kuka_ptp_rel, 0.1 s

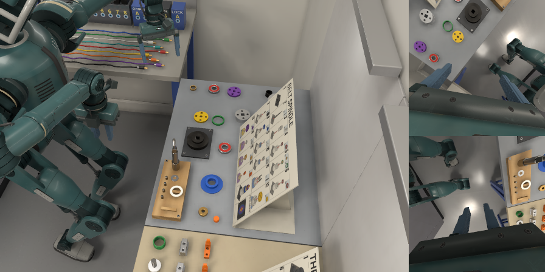R joints 126 43 -106 125 -64 83 -14, 332 -142 227, 0 0 -100, 100 1 -1, 31. L joints 97 65 -75 118 -76 93 -4, 404 236 244, 13 -22 -97, -86 -51 0, 110. Torso joints 372. Base. Camera 766 -827 1103, -12 64 -76, 98 20 1

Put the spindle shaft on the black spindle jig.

R: PTP_REL {A1 0.06, A2 0.10, A3 0.02, A4 0.05, A5 0.01, A6 0.06, A7 -0.03}
L: PTP_REL {A1 0.03, A2 0.09, A3 0.04, A4 0.11, A5 0.03, A6 0.00, A7 0.03}
SET_base({forward 27.4, left 5.9, turn_left 0.59})
